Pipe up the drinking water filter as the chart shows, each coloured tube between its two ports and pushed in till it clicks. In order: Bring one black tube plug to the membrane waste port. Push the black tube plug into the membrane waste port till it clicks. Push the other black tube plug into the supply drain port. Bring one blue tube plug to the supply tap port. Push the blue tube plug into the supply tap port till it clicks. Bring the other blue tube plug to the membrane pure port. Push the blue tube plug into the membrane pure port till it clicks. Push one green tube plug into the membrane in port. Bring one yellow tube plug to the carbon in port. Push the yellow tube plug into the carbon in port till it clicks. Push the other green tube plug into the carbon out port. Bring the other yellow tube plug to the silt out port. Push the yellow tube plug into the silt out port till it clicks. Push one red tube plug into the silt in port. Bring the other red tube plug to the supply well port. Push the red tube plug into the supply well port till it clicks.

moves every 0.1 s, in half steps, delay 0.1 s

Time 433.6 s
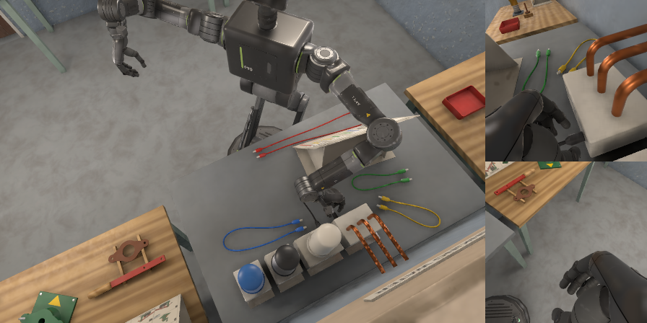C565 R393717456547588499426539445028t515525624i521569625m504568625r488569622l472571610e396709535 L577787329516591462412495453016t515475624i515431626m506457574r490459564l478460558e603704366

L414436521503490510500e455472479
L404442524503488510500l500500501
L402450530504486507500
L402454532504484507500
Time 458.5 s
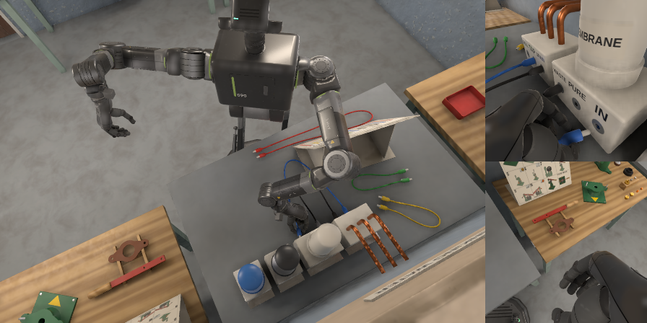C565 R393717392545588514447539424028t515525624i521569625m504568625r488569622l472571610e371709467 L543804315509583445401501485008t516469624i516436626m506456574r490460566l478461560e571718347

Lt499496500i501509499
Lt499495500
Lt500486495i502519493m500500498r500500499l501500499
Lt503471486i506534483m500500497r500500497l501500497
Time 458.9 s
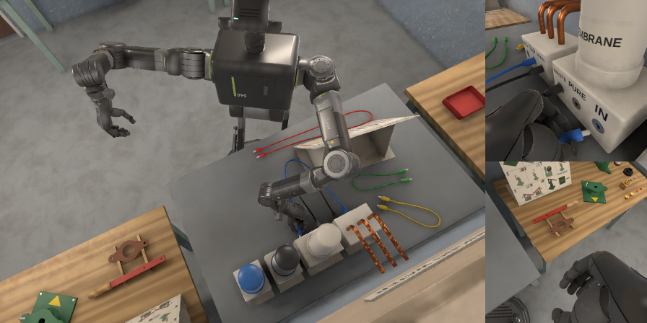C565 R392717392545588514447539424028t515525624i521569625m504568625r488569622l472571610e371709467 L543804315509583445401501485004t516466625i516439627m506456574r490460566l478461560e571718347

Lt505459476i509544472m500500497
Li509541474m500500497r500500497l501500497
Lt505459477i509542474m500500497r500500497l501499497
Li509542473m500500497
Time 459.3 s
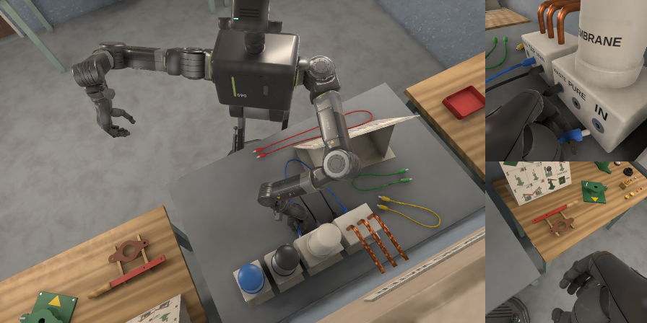C565 R392717392545588514447539424028t515525624i521569625m504568625r488569622l472571610e371709467 L543804315509583445401501485002t516465624i516441626m507456571r490460562l479461556e571718347

Li509543473m500500497r500500497l500500498
Lm500500497r500499497l500500498
L502502500
L502488500m500500497r500499498l500499498
L502470500
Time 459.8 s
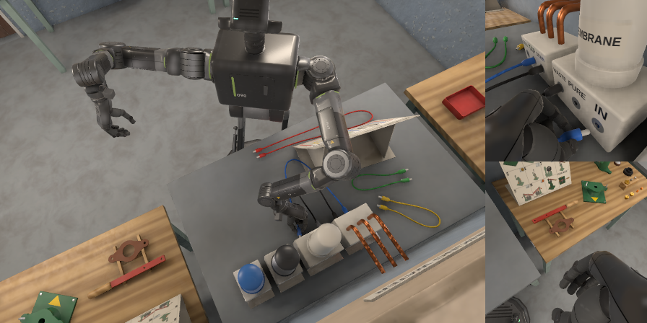C565 R392717391545588514447539424028t515525624i521569625m504568625r488569622l472571610e371709467 L543804315509583446401501485001t516465624i516440626m507456567r490459558l479460553e571718347

L499448508500498502500t504463480i509541475m500500497r500499498l500499499
L498440521502494502500t503470486i507535482m500500497l500499499
L502452532505486503500t501478491i505528488r500499498l500499498e510470498
L511472539507476505500m500499498l500499499
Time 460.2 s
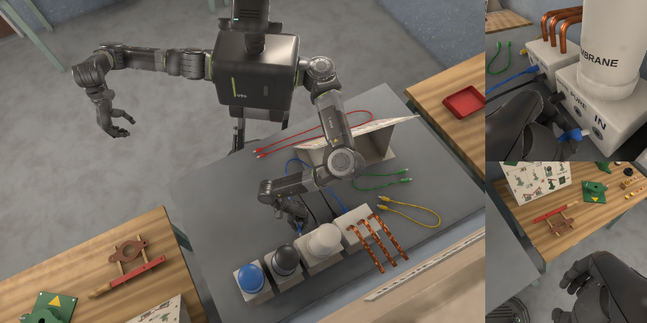C565 R392717391545588514447539424028t515525624i521569625m504568625r488569622l472571610e371709467 L543796317509584446401500484002t516465624i515440626m507456563r490458556l478459551e574713347

L519494529507470507500t502473488i506532485m500499500r499498499
L523504514505468507500t503473489i506531486
L519512505503472508500t502480493i504523491
L511512502503478506500
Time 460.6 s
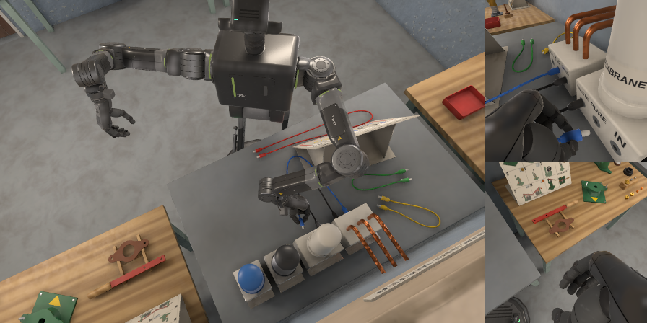C565 R392717391545588514447539424028t515525624i521569625m504568625r488569622l472571610e371709467 L545794322514586452406497467003t516466624i516441626m507455562r490457555l478458550e577712347

hold
hold
hold
hold
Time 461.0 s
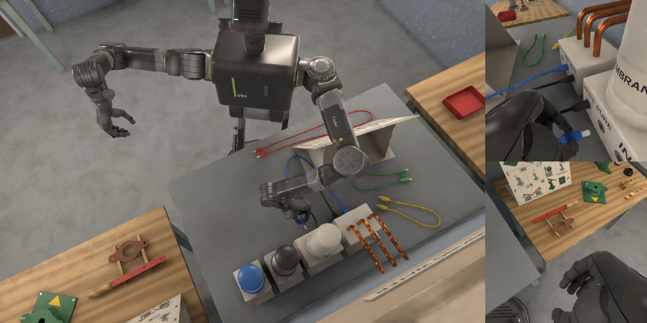C565 R392717391545588514447539424028t515525624i521569625m504568625r488569622l472571610e371709467 L547795323517587455409496458004t515467624i516441626m507455562r490456555l478458550e577713348

L502500502
hold
L505500495498494500500
L507500484498486500500
L511502480498484500500
L511500482500490500500
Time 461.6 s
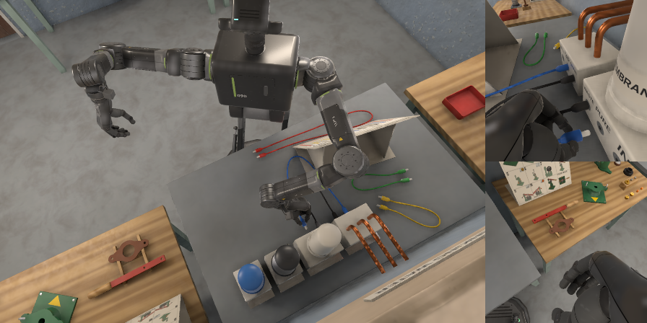C565 R392717391545588514447539424028t515525624i521569625m504568625r488569622l472571610e371709467 L547795322519587454411495455004t515467624i516441626m507455562r489456555l478458550e577714348

L510500486
L508498486
L508500488
L508500488
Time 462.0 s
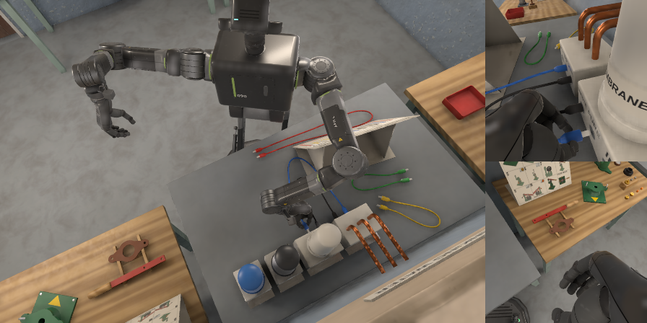C565 R392717391545588514447539424028t515525624i521569625m504568625r488569622l472571610e371709467 L549796318521587455413495451004t515467624i516441626m507455562r489456555l478458550e577714348

L506500491
hold
Lt503477491i504525489r500500501
Lt504473489i505529487
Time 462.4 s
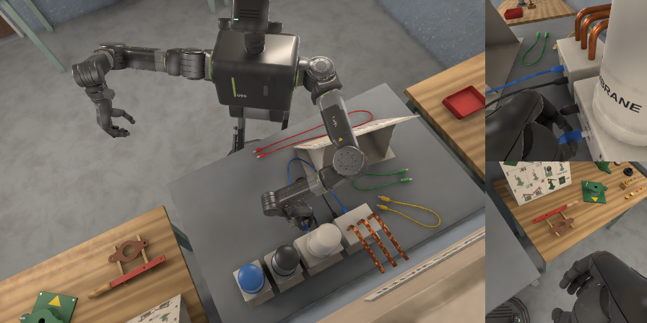C565 R392717391545588514447539424028t515525624i521569625m504568625r488569622l472571610e371709467 L549796317521587455413495451003t515466624i516441626m507455562r490456555l478458550e577714348

Lt505469486i506533483
Lt505466483i505537479
Lt507460478i508541474
L503498491t507459477i509542473
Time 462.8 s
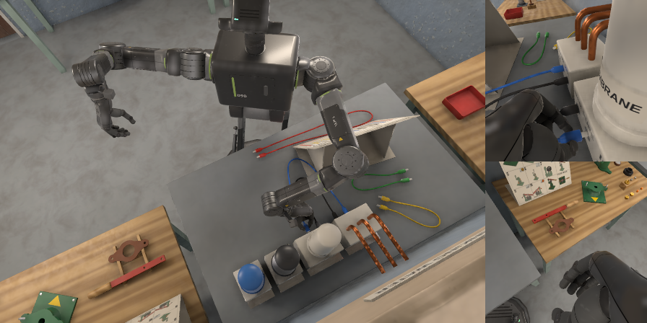C565 R392717391545588514447539424028t515525624i521569625m504568625r488569622l472571610e371709467 L550796317521587455413495451003t515466624i516441626m507455562r490456556l478458550e577714348

L505498485
L507498481
L507498481
L508498478t508462479i510545472
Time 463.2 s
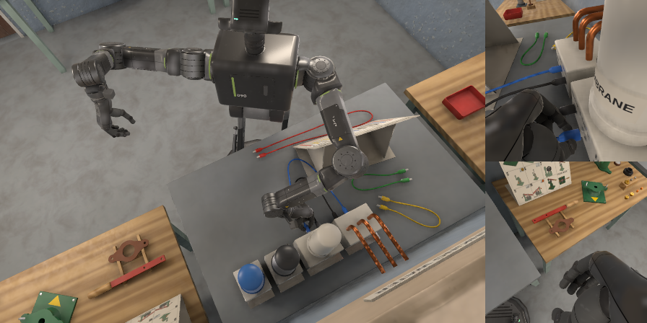C565 R392717392545588514447539424028t515525624i521569625m504568625r488569622l472571610e371709467 L550796316521587456413496451001t514463623i515439626m507455562r490456556l478458550e577714348

L510498476
L510500474t510465480i511547471
L510500474t509464479i511547472
L510498474
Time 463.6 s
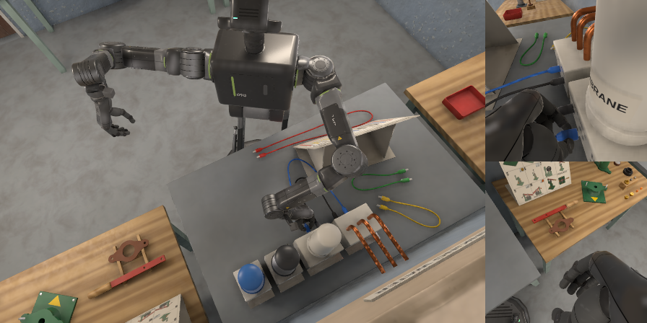C565 R392717392545588514447539424028t515525624i521569625m504568625r488569622l472571610e371709467 L550796315520588456413496451000t511461622i515437626m507455562r490456556l478458550e577714348

L507496472
L508498474
hold
L508500478t513468482
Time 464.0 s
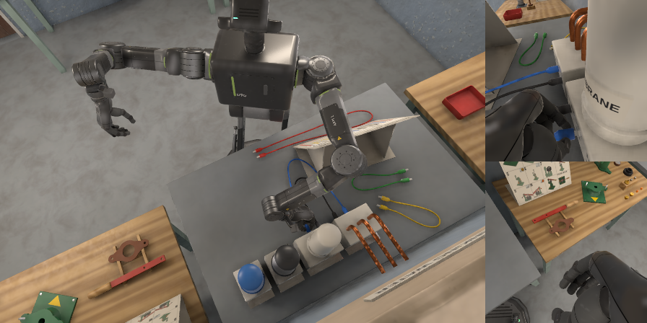C565 R392717392545588514447539424028t515525624i521569625m504568625r488569622l472571610e371709467 L550796313521588457413496450000t507458621i515435627m507455562r490456556l478458550e576714348

L511502482
L510502490
L510500498
L509500503
L507500505
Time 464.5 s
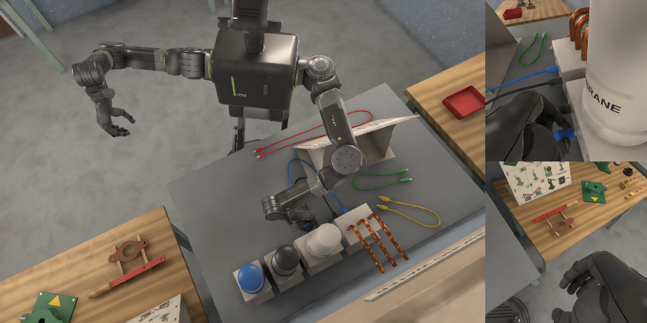C565 R392717392545588514447539424028t515525624i521569625m504568625r488569622l472571610e371709467 L550796313521587456413495450000t507458621i515435627m507455562r490456556l478458550e577714348

L507500505
hold
Lt511466480i510547472
hold
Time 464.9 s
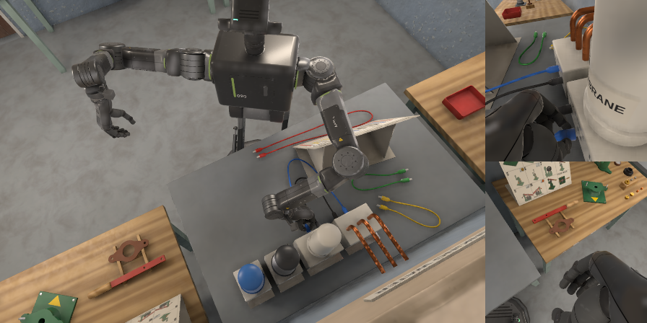C565 R392717391545588514447539424028t515525624i521569625m504568625r488569622l472571610e371709467 L550796314520587455413495451000t508460621i515436627m507455562r490456556l478458550e577714348

hold
L505500503t506481492i504526490
L503500506t500499500i499500500
L502500512500504500500t500500499i499498500
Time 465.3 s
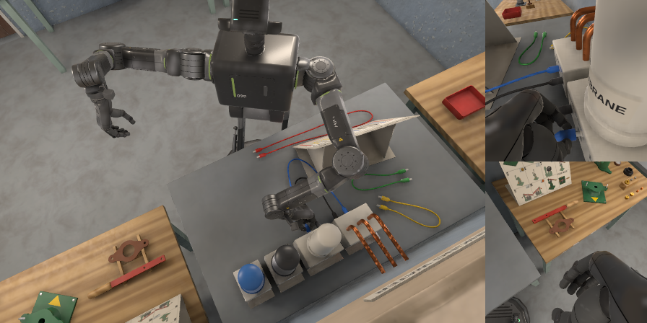C565 R392717391545588514447539424028t515525624i521569625m504568625r488569622l472571610e371709467 L550796314521587455413495451000t508461622i516437626m507455562r490456556l478458550e577714348

L499502516500510500500t500500499i499497500
L497504519500512500500t500500499i500497500
L497504519500512500500i500497500
Lt503508501i500494499m500501504r500502503l501502502
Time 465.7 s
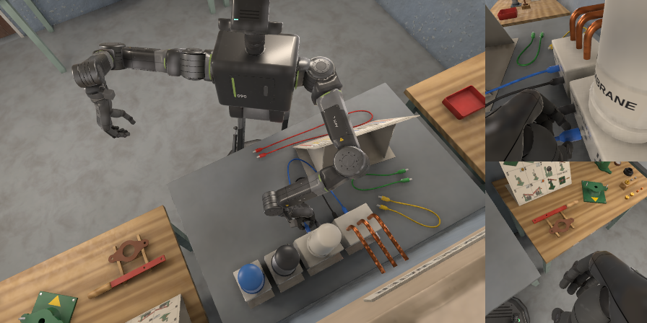C565 R392717391545588514447539424028t515525624i521569625m504568625r488569622l472571610e371709467 L550796316518587454411495455005t508464622i515434626m507455562r490456556l478458550e578714348

L501500506t506511502i500497499m500501506r500501503l501502505
Li500499499m500500506r500502506l500501504
Lt504499502i500505500m499501509r500502508l500501507
Lt502496501
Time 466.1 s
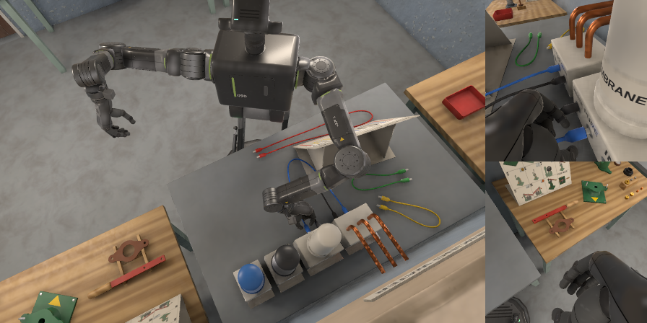C565 R392717391545588514447539424028t515525624i521569625m504568625r488569622l472571610e371709467 L549797318517587454410495458016t513474624i515430625m507456568r490458560l478460554e578714348

Lt501495500i500505500
Lt500495500i500506500l501500501
Lt500495500i500506500
Li500506500
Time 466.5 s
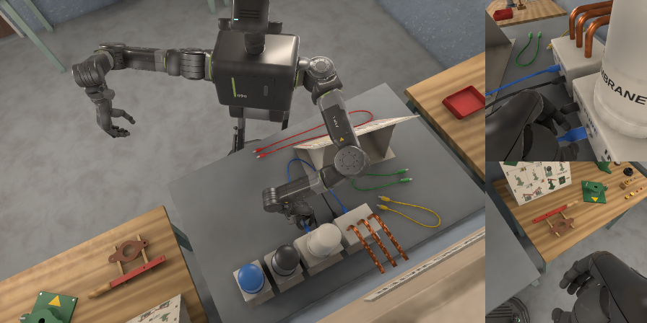C565 R392717391545588514447539424028t515525624i521569625m504568625r488569622l472571610e371709467 L549797318517587454410495458007t515469624i515436626m506457575r490460566l478461559e578714348

Lt500499499i500503499
Lt502484494i503517493m500500498r500500498l500500499
Lt504468485i506531484m500500497r500500497l500500497
Lt506458477i509540476l501500497
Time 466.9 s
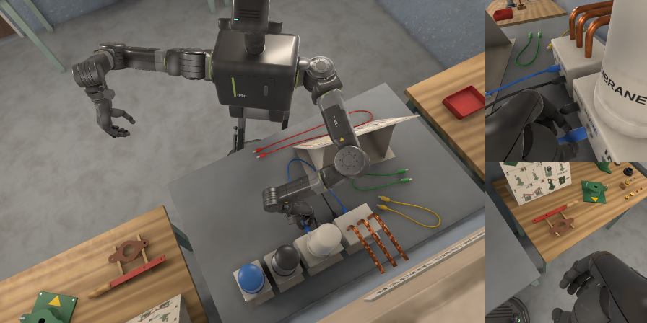C565 R392717391545588514447539424028t515525624i521569625m504568625r488569622l472571610e371709467 L549797318517587454410495458003t515467624i516440625m506457574r490460566l479461559e578714348

L502498498m500500497r500500497
L503498493t506460478i508538477m500500497r500500497l501499498
L504498487t506462478m500500497l501499498
L505498481i509539476m500500497r500500497l500500498
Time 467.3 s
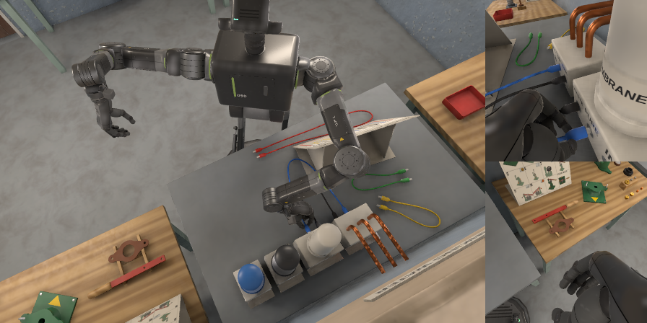C565 R392717391545588514447539424028t515525624i521569625m504568625r488569622l472571610e371709467 L549797318517587454410495458001t514464623i516440625m506456571r490460562l479461556e578714348

L506498477m500500497l500500498
L506498477t508463479m500500497r500499497l500500498
L508498478
L508498476t509465481i509542475m500500497r500499498l500499498
